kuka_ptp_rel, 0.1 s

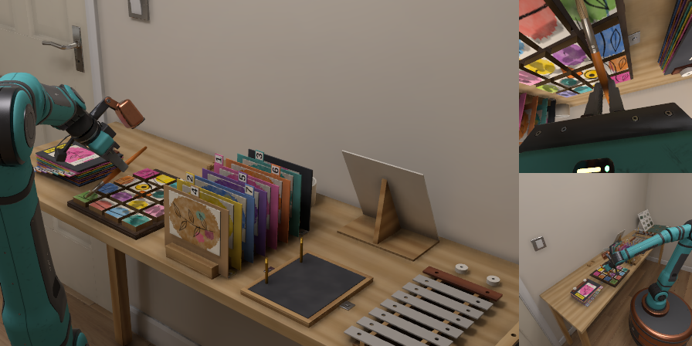R joints -34 -20 130 -38 52 74, 497 165 87, 56 -20 -80, 35 94 1, 12. Camera -798 -1003 817, 79 47 -40, 51 -86 0

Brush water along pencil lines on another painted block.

PTP_REL {A1 0.10, A2 0.56, A3 -0.41, A4 -0.05, A5 -0.18, A6 0.02}
GRIP(0.0)
